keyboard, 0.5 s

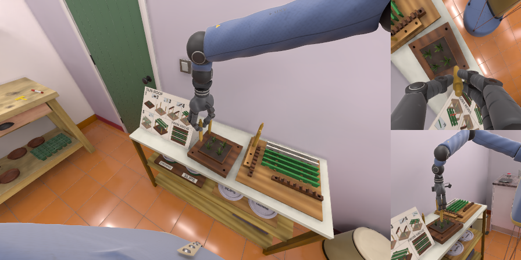R 29 488 524, 2 100 2, -90 2 -43, 7, tips 0 -16 175, 15 12 177, -15 16 178. Base. Camera 746, 0 71 71, 100 0 0

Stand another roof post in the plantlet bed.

> a37 f80 w1 x7
